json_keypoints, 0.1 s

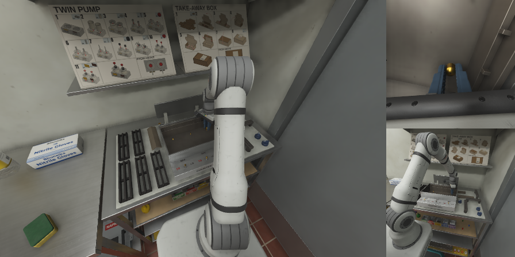R 561 -181 963, 0 0 -100, 93 37 0, 17. Base. Camera 1 122 1542, 68 -25 -68, -35 -94 0
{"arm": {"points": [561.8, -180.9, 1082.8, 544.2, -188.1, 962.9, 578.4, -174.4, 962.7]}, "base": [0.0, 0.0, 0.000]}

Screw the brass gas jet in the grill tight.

{"arm": {"points": [561.7, -181.9, 1082.6, 552.1, -180.8, 962.6, 571.8, -184.1, 962.6]}, "base": [0.1, 0.0, 0.000]}
